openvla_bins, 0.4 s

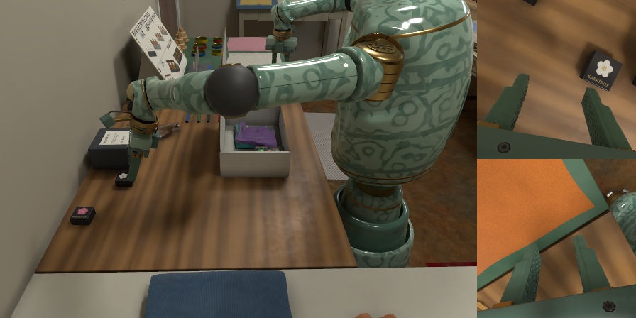R 164 -360 1460, 0 82 58, 94 20 -29, 35. L -272 23 947, -33 82 48, -21 -55 81, 57. Base. Camera 648, 0 -82 -57

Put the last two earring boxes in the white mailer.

128 128 128 128 128 128 81 128 128 128 128 128 128 132 115 189 95
